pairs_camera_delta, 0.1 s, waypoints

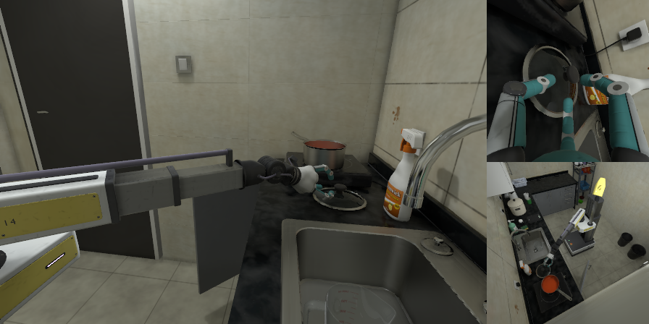R 284 82 830, 83 24 50, 55 -22 -81, 45, tips 0 -31 147, 26 15 146, -26 15 146. Camera 1192, 0 -95 -31

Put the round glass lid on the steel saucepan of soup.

position x=+25 y=+4 z=+7 rotation rx=+0.0 ry=+0.0 rz=-0.2 grip=+1 thumb thumb_x=+0 thumb_y=+0 thumb_z=+0 index index_x=+0 index_y=+0 index_z=+1 middle middle_x=+0 middle_y=+0 middle_z=+1
